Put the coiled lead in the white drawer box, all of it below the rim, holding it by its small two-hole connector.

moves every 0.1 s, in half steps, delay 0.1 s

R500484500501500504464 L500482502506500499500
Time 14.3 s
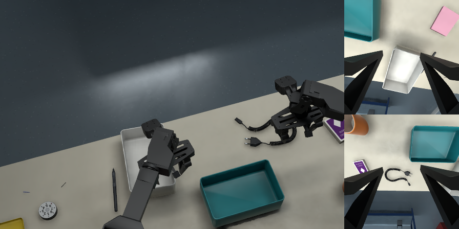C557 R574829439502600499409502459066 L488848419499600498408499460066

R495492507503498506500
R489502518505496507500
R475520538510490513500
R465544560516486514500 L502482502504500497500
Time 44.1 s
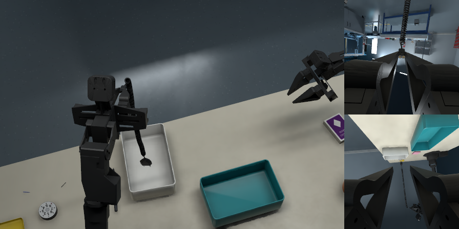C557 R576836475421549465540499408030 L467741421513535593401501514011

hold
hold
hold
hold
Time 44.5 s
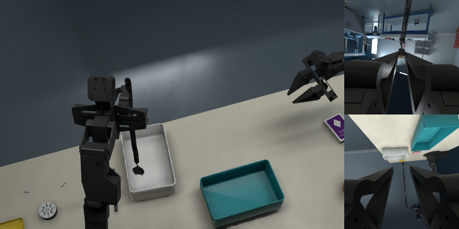C557 R576836475421549465540499408030 L467741421513535593401501514011

hold
hold
hold
hold
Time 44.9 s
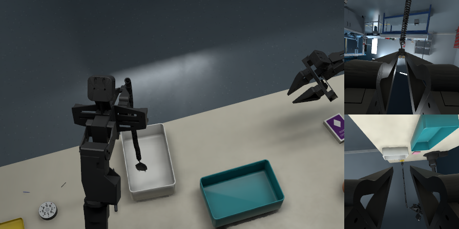C557 R576836475421549465540499408030 L467741421513534593401501514011

hold
hold
hold
hold
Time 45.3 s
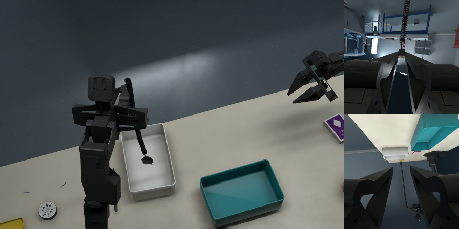C557 R576836475421549465540499408030 L467741421513534593401501514011

hold
hold
hold
hold
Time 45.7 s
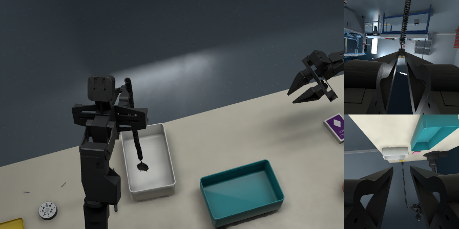C557 R576836475421549465540499408030 L467741421513534593401501514011

hold
hold
hold
hold
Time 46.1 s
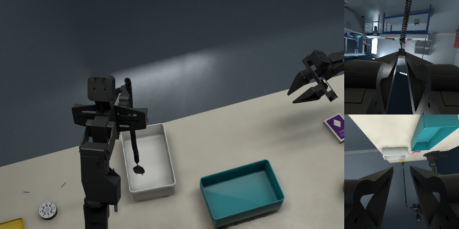C557 R576836475421549465540499408030 L467741421513534593401501514011

hold
hold
hold
hold
